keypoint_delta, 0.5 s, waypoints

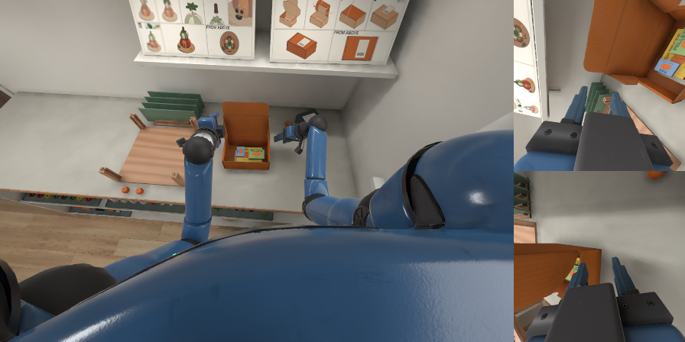R 119 693 523, -53 80 28, 85 49 21, 46. L -151 485 446, 1 48 88, 6 88 -48, 44. Base. Camera 786, 0 89 45, 100 0 0

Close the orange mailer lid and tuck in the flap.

R498544582450426467416468450 L591464579501472523508463506 B500500500
